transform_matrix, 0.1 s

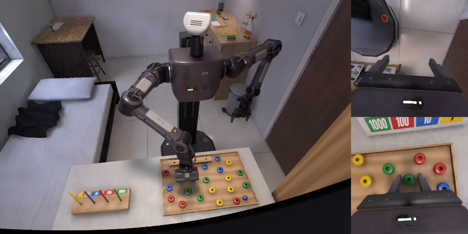R 607 -128 784, 50 -1 -87, -2 -100 0, 44. L 53 380 644, 0 0 -100, 0 100 0, 110. Base. Camera 976 -221 1697, -70 8 -71, 12 99 -1
right matrix: 0.866 -0.017 0.500 0.607 -0.016 -1.000 -0.007 -0.128 0.500 -0.001 -0.866 0.784; gripper: 0.044
left matrix: -1.000 0.001 -0.002 0.053 0.001 1.000 -0.005 0.380 0.002 -0.005 -1.000 0.644; gripper: 0.110
base: 0.000 0.000 0.000

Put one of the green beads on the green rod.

right matrix: 0.866 -0.017 0.500 0.607 -0.015 -1.000 -0.007 -0.128 0.500 -0.002 -0.866 0.783; gripper: 0.004
left matrix: -1.000 0.001 -0.003 0.053 0.001 1.000 -0.005 0.380 0.003 -0.005 -1.000 0.644
